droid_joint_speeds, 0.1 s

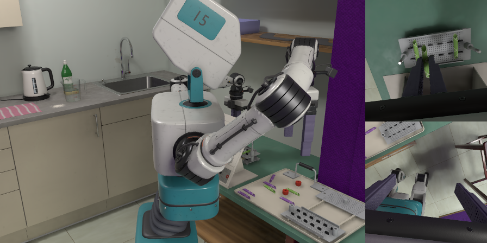R joints 145 36 -105 104 -44 98 -115, 342 -147 406, 0 0 -100, 0 -100 0, 128. L joints 97 94 -97 79 -91 90 17, 331 651 140, 0 0 -100, 53 -85 0, 12. Torso joints 375. Base. Camera -27 -1095 821, 5 94 -34, 100 -6 -2

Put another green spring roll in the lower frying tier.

[0.00, -0.02, 0.00, -0.01, 0.00, 0.00, 0.00, 0.00, -0.22, -0.06, -0.18, -0.09, 0.10, -0.38, -0.03, 0.91, -0.001, 0.000, 0.000, 0.00]
